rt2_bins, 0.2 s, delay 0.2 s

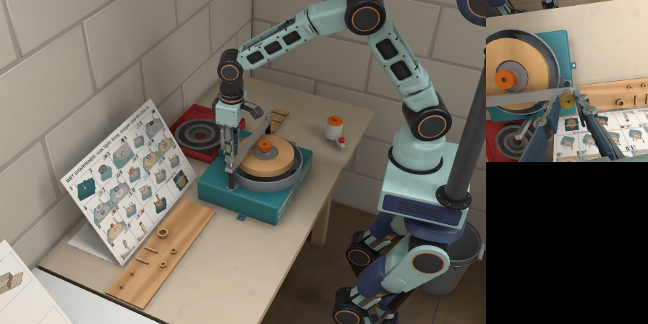R 527 139 1003, 0 0 -100, -2 100 0, 28. Base. Camera 90 1328 2032, 25 -72 -64, -95 -33 1

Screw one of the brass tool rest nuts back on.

0 128 128 121 128 128 128 255 128 128 128
